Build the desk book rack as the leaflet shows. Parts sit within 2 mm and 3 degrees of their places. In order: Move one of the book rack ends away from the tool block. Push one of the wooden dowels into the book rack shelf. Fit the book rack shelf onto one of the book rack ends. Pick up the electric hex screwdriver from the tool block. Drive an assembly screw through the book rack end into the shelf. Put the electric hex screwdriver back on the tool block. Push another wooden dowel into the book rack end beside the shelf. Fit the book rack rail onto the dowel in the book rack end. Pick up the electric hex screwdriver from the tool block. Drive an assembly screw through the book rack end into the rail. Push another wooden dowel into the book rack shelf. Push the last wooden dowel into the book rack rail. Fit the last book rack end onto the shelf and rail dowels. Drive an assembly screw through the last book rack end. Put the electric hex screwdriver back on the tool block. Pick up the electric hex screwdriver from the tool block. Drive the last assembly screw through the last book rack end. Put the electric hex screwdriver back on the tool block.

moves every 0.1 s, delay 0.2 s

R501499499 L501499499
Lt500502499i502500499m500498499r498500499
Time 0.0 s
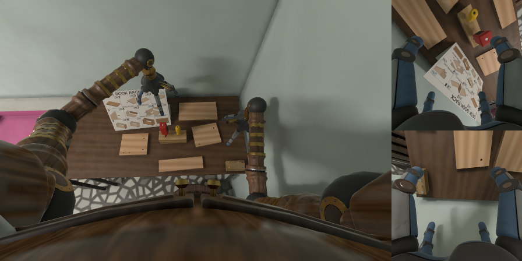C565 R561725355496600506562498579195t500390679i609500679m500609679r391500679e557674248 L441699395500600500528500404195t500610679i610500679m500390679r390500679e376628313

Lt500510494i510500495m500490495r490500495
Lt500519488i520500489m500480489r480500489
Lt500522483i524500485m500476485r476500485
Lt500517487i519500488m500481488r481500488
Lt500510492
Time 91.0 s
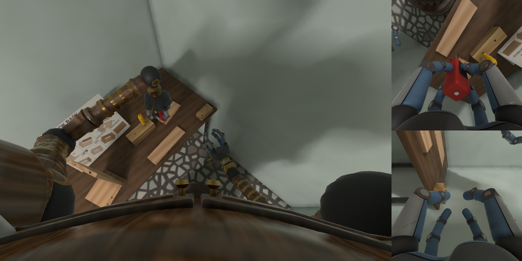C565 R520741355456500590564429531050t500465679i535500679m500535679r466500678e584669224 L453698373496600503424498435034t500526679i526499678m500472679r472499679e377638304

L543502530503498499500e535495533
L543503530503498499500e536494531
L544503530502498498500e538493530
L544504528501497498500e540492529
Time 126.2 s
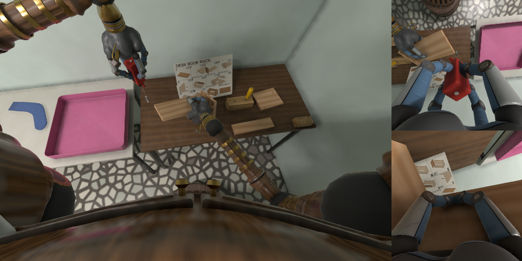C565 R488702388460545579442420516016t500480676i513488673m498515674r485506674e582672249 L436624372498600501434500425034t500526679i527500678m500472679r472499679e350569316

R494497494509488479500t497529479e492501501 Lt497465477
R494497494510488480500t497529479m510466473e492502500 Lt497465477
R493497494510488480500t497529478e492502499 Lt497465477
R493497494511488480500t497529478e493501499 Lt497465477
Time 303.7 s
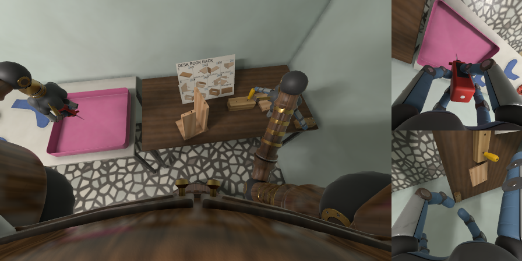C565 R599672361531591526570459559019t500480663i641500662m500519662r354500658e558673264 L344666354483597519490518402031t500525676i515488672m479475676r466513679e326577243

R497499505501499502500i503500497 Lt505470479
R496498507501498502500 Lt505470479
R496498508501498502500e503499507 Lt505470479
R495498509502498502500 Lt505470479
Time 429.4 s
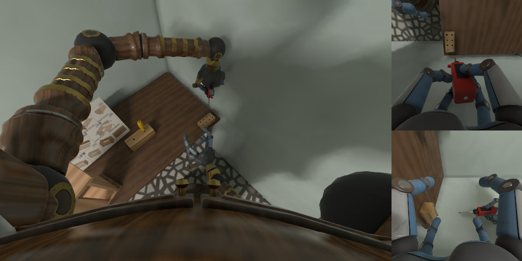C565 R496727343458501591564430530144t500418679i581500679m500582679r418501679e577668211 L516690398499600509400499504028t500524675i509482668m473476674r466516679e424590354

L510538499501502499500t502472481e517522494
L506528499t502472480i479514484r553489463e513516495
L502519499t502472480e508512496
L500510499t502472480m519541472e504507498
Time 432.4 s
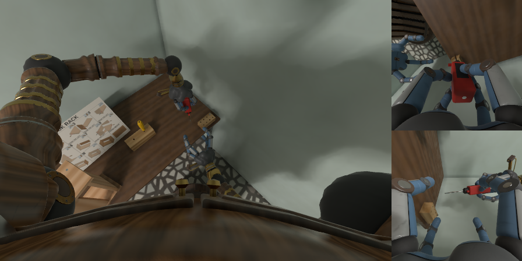C565 R496728343458500591564430530144t500418679i581500679m500582679r418501679e578668212 L476700380516598493415517550029t500525675i511484669m475475675r466515679e377595336

L453494472499508499500t502470478m516541471
L453494471500507500500t502469478e464487471
L454494471500506501500t502469478e466484471
L454493472501505501500t502469478m515541472r553486462e468484469
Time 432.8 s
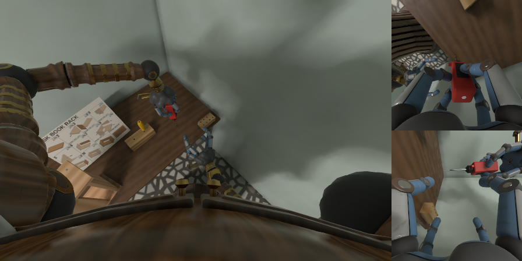C565 R496727344458501591564429530144t500418679i581500679m500582679r418501679e578668212 L455698368517598490424520562030t500525675i511484669m476476675r466515679e359590322

L454493472502504502500t502469478i478522484m514541472e469485466
L454493472503503503500t502469478e470482464
L453494473504502503500t502469478r553485462e471481461
L452495477505501503500t502469478e473482458
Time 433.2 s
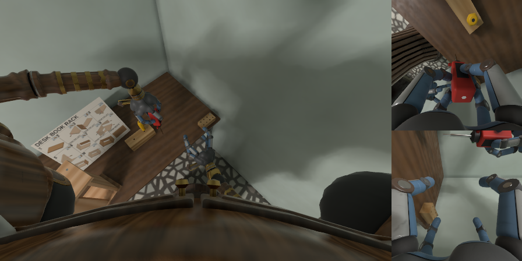C565 R496727344458500591564429530144t500418679i581500679m500582679r418501679e578668212 L434696356514599492428516568030t500525675i511484669m476475675r466515679e344583306

L450497481507500504500t502469478e475484455
L449499487508500504500t502469478e479486456
L450503495509500504500t502469478e483489459
L455508502509500503500t502469478i478523485m513541472e488494466
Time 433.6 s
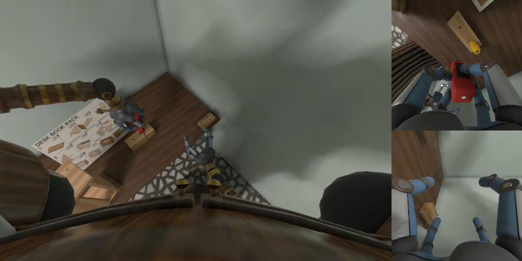C565 R496727344458500591564429530144t500418679i581500679m500582679r418501679e578668212 L408695347509600503428504570030t500525675i511484670m476475675r466515679e333576286

L469517505507500502500t502469478
L483522504t502469478
L495521502502500501500t502469478
L500516500t502469478m512541472
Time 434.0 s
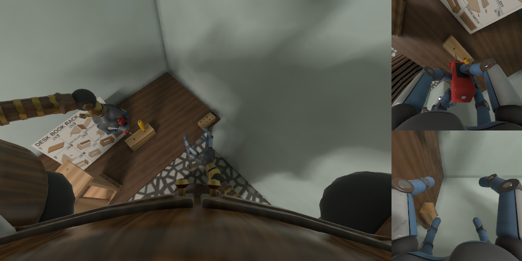C565 R496727344458500591564429530144t500418679i581500679m500582679r418501679e579668213 L394701349506599513428495570030t500525675i512485670m476475675r466515679e330577276

L502507498t502469478
L501500498t502469478
Lt502469478
Lt502469478
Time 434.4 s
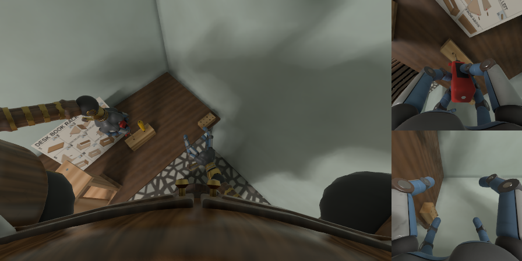C565 R496727344458501591564429530144t500418679i581500679m500582679r418501679e578668212 L393708349505599514429494570030t500525675i512485670m476475675r466515679e330581275

Lt502469478m511540472
Lt502469478
Lt502469478i478523485
Lt502469478
Lt502469478i478524485
Lt502469478
L502498499t503469478m510540472
Lt503469478
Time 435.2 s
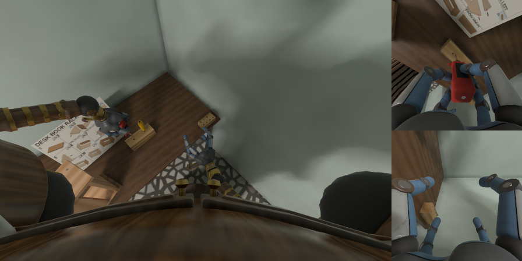C565 R496727344458500591564429530144t500418679i581500679m500582679r418501679e578668212 L393708349505599514428494570030t500525675i512485670m476475675r466515679e330581275

Lt503469478
Lt503469478
Lt503469478
Lt503469478
L501501499498501500500t503469478
L502506498496501499500t503469478
L502509498496500499500t503469478m509540473
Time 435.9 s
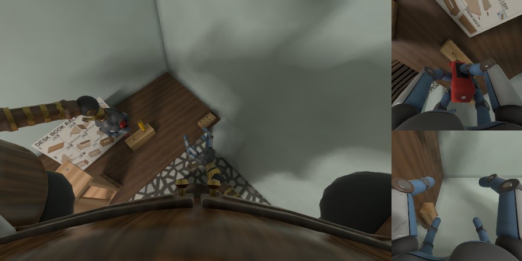C565 R496727344458500591564429530144t500418679i581500679m500582679r418501679e578668212 L393708349505599513429494570030t500525675i512485670m476475675r466515679e331581277

L501511499t503469478i479524485
L501511499t503469477
L501511498t503469477
L501510498t503469477
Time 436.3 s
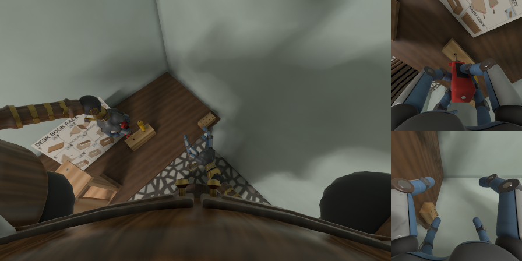C565 R496727344458501591564429530144t500418679i581500679m500582679r418501679e578668212 L393714349506599508429498570030t500525675i512485670m476475675r466515679e332584279

L501508499t503469477i479525485
L501505499t503469477m508540472
Lt503469477
Lt503469477
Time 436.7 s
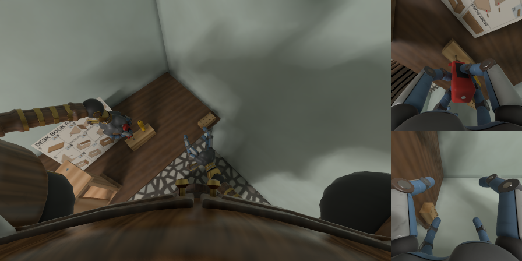C565 R496727344458501591564429530144t500418679i581500679m500582679r418501679e578668212 L393718349506599509429498570030t500525675i512485670m476475675r466515679e333587280

Lt503469478m508539473
Lt503469478
L501501499t503469478
L501505499t503469478
L502509499t503469478
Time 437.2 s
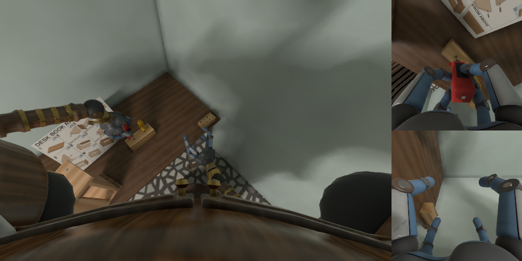C565 R496727344458500591564429530144t500418679i581500679m500582679r418501679e578668212 L393719349506599509429498570030t500525675i512485670m476475675r466515679e333588280

L502511499t503469478
L501511499t503469478
L501510499t503471480i480520486m507536476r551490464
L501506499t501486492i490509495m503518491r525495489
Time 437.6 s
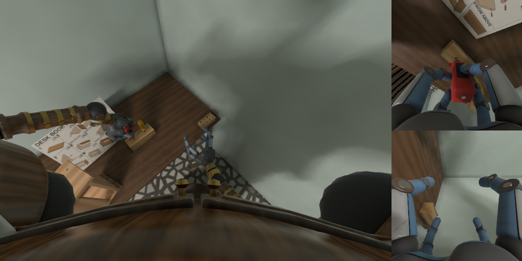C565 R496727344458501591564429530144t500418679i581500679m500582679r418501679e578668212 L393724349506599509429498570030t500525675i512485670m476475675r466515679e334592280

Lt500501500i500500501m501500500r500500501
Lt500501500i501500500m500499500r499500500
Lt500501499i502500500m501499499r500499499
Lt500501499i503500500m501499499r500499499
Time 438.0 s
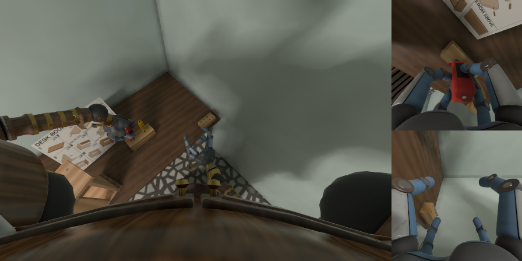C565 R496727344458501591564429530144t500418679i581500679m500582679r418501679e578668212 L393726349506599509429498570034t500527676i512484671m475473676r463515681e335593280

Lt500503500i504500500m500497500r498499499
Lt500512502i520508505m508488502r495495499
Lt500512503i521511507m515489503r496489499
Lt500507502i518511506r498489500
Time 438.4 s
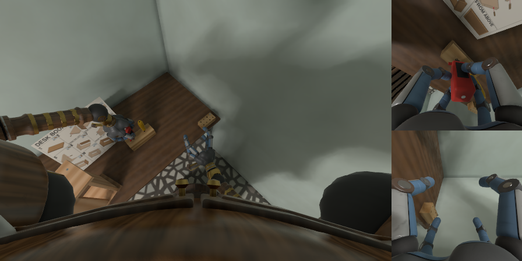C565 R496727344458500591564429530144t500418679i581500679m500582679r418501679e578668212 L393726349506599509429498570044t500533676i520486672m478468676r461513679e335593280

Li510507504m511497502r501496500
L501499499500498500500t500500501i505504502m510499501r501496500
L502499499499495501500i503503501r501496500
L502499499499492501500m505500500
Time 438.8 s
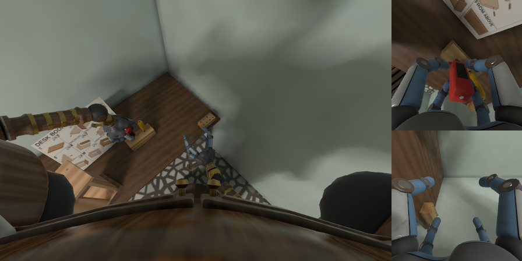C565 R496727344458501591564429530144t500418679i581500679m500582679r418501679e578668212 L393726349506599509428498569059t500540678i538498678m495460679r459504679e335593280

L503498501499489501500
L503498501498486501500
L503499501497485501500
L503499501497484501500
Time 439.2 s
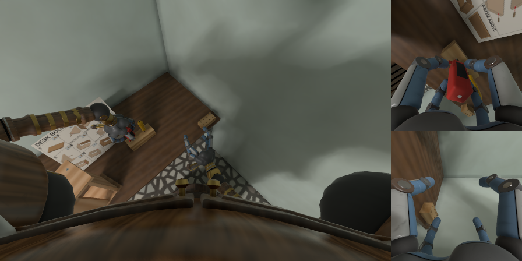C565 R496727344458500591564429530144t500418679i581500679m500582679r418501679e578668212 L394726350503600507417499556059t500540679i539500679m500460679r460500679e335596280

L503498502498484501500
L503498501498485501500
L503499500498486501500
L503499501498488501500
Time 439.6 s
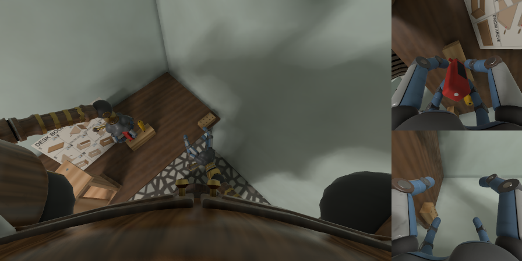C565 R496727344458501591564429530144t500418679i581500679m500582679r418501679e578668212 L395726350501600503406500535059t500540679i539500679m500461679r460500679e337601280

L503499500498490501500
L502499500499492501500
L501499500499494500500
hold
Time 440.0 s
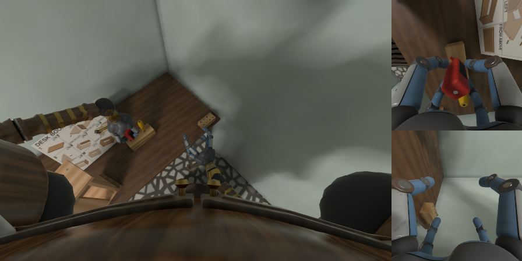C565 R496727344458501591564429530144t500418679i581500679m500582679r418501679e578668212 L395726351500600501402499519059t500540679i539500679m500461679r460500679e338604280

hold
hold
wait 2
L502499499500502500500t500496500i496500500m500504500r504500500
L502499498500504500500t500495500i495500500m500506500r506500500
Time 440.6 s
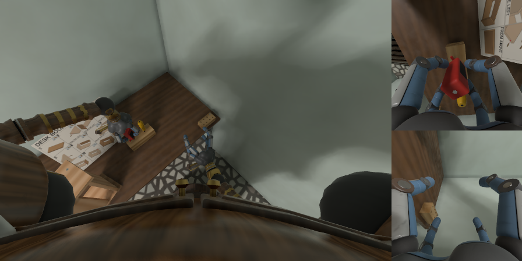C565 R496727344458500591564429530144t500418679i581500679m500582679r418501679e578668212 L395726351500600500401500517059t500540679i539500679m500461679r460500679e339604280

L501499498500504501500t500495500i495500500
L501499498500503501500t500495500i495500500m500506500r506500500
Lt500495500i495500500m500506500r506500500
Lt500495500i495500500m500506500r506500500
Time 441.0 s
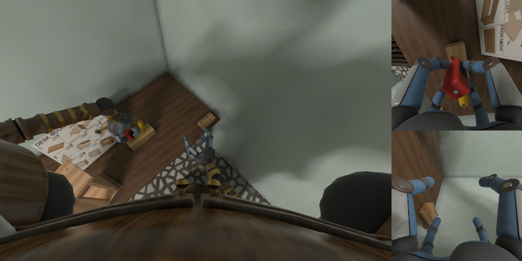C565 R496727344458500591564429530144t500418679i581500679m500582679r418501679e578668212 L395726350499600500402499522047t500533679i534500679m500467679r466500679e338603281

Lt500495500i495500500m500506500r506500500
Lt500500499i495500500m500503500r506500500
Lt500493497i491500496m500510495r510500495
Lt500479489i472500484m500529483r529500483
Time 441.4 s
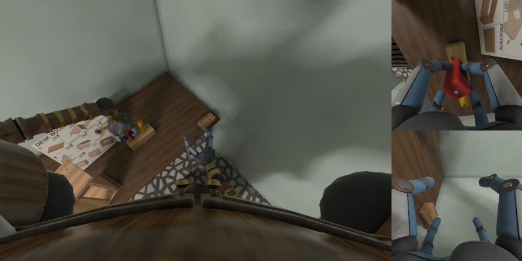C565 R496727344458500591564429530144t500418679i581500679m500582679r418501679e578668212 L395726350499600500403499522039t500530679i530500680m500471680r471500680e338603281

Lt500468480i457500469m500544468r544500468
Lt500465477i453500464m500548463r548500463
L502493499t500466478
L502485499
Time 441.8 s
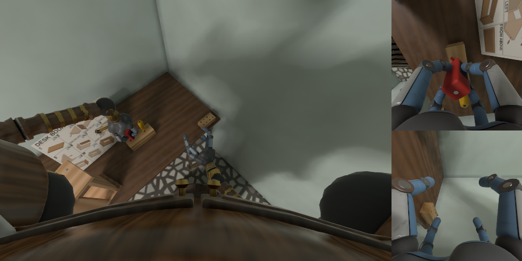C565 R496727344458501591564429530144t500418679i581500679m500582679r418501679e578668212 L396726350499600500403499522035t500527678i527499678m500473678r473500678e339603281

L501477499i454501466
L501471498
L501468499
L501467499
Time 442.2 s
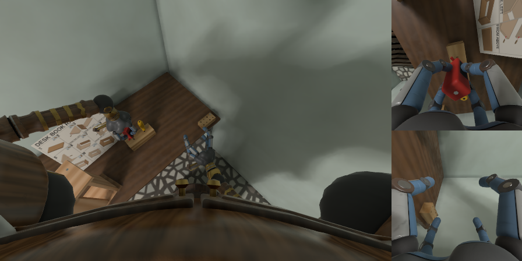C565 R496727344458500591564429530144t500418679i581500679m500582679r418501679e578668212 L396717350499600500403499522035t500527678i527499678m500473678r473500678e336598280

L506468497
L514469493498499502500
L525471491497498505500e504487522
L540474492497498505500e511494533
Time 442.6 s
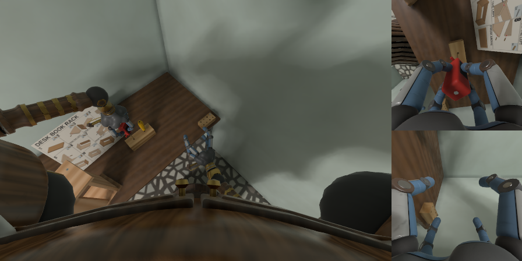C565 R496727344458500591564429530144t500418679i581500679m500582679r418501679e579668212 L400702348497600498402497521035t500527678i527499678m500473678r473500678e334591281

L549480498496498504500e519503542
L552486505497498503500e524510545
L553490511498498501500e527512544
L552493514498498499500
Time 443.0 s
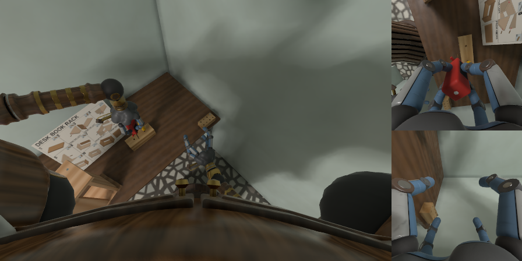C565 R496727344458501591564429530144t500418679i581500679m500582679r418501679e578668212 L420694349492599494402493518035t500527678i527499678m500473678r473500678e341591297

L550495518
L550498520500499498500
L549499521
L548501521501499497500
